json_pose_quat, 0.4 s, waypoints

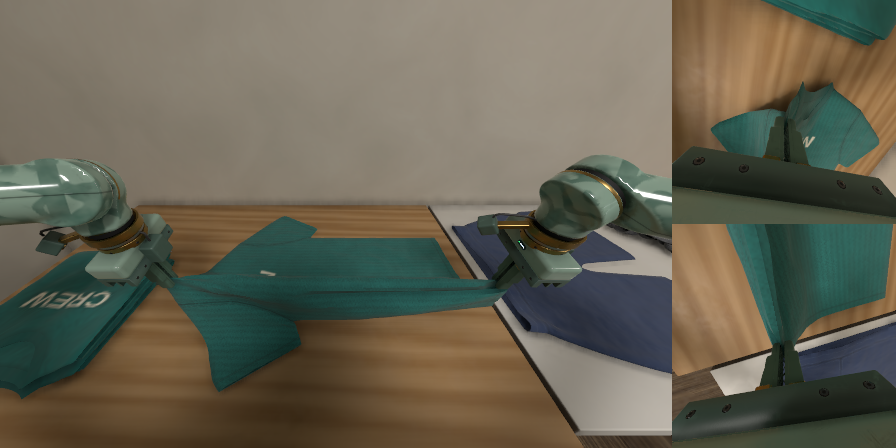R 506 -315 140, 20 0 -98, 98 0 20, 4. L 504 317 144, 20 -1 -98, 98 0 20, 4. Base. Head 0 34. Camera 206 0 474, 83 0 -56, 0 -100 0
{"right": {"position": [0.506, -0.315, 0.140], "rotation": [0.070, 0.703, 0.704, 0.070], "gripper": 0.004}, "left": {"position": [0.504, 0.317, 0.144], "rotation": [0.077, 0.703, 0.704, 0.068], "gripper": 0.004}, "base": [0.000, 0.000, 0.000], "head": [0.000, 0.599]}

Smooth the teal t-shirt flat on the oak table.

{"right": {"position": [0.505, -0.316, 0.149], "rotation": [0.076, 0.703, 0.703, 0.075], "gripper": 0.005}, "left": {"position": [0.505, 0.317, 0.153], "rotation": [0.082, 0.702, 0.703, 0.074], "gripper": 0.000}}
